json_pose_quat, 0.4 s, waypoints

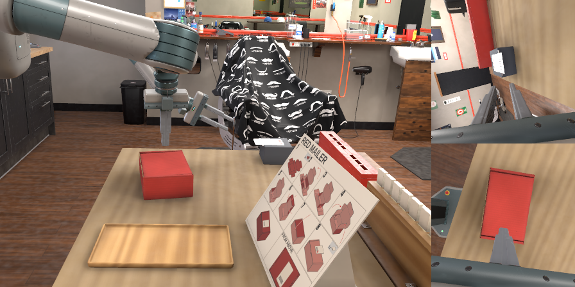R 510 34 176, 0 14 -99, 100 1 0, 0. L 800 374 133, 89 -16 -42, -41 8 -91, 32. Base. Camera 366 -1267 594, 22 93 -31, 98 -22 3
{"right": {"position": [0.510, 0.034, 0.176], "rotation": [0.051, -0.703, -0.707, -0.051], "gripper": 0.000}, "left": {"position": [0.800, 0.374, 0.133], "rotation": [0.346, -0.540, 0.648, -0.412], "gripper": 0.032}, "base": [0.000, 0.000, 0.000]}

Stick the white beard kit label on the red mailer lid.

{"right": {"position": [0.509, 0.035, 0.177], "rotation": [0.050, -0.703, -0.707, -0.050]}, "left": {"position": [0.799, 0.376, 0.133], "rotation": [0.345, -0.541, 0.647, -0.413]}, "base": [0.034, -0.060, -0.011]}
